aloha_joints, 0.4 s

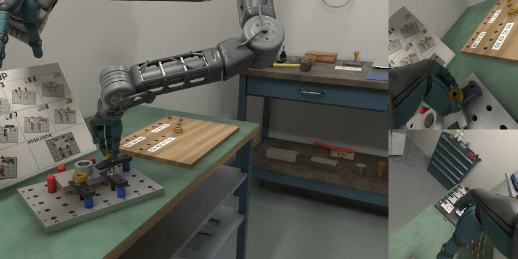R joints 47 7 -38 89 12 -93 37, 635 -47 371, 0 0 -100, 100 0 0, 96, tips 15 -12 123, 21 106 124, 4 106 125, -13 107 122. L joints 39 19 -76 84 80 -70 -80, 338 -29 82, 0 1 -100, 69 73 1, 25, tips 15 -27 124, 23 -68 125, 6 -66 124, -10 -40 59. Torso joints 552. Base. Camera 1220 391 471, -92 -21 -32, -22 97 1
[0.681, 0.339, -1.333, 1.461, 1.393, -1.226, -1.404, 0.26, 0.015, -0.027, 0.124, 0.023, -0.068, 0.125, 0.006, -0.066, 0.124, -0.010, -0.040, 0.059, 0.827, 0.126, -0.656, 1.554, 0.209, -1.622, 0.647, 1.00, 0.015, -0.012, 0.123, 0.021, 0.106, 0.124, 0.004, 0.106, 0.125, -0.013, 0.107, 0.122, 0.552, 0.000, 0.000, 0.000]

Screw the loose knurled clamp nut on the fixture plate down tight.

[0.856, 0.063, -1.530, 1.156, 1.453, -1.638, -2.132, 0.10, 0.016, -0.040, 0.121, 0.022, -0.062, 0.124, 0.006, -0.062, 0.123, -0.010, -0.041, 0.057, 0.826, 0.126, -0.656, 1.555, 0.209, -1.622, 0.647, 1.00, 0.015, -0.012, 0.123, 0.021, 0.106, 0.124, 0.004, 0.106, 0.125, -0.013, 0.107, 0.122, 0.552, 0.000, 0.000, 0.000]
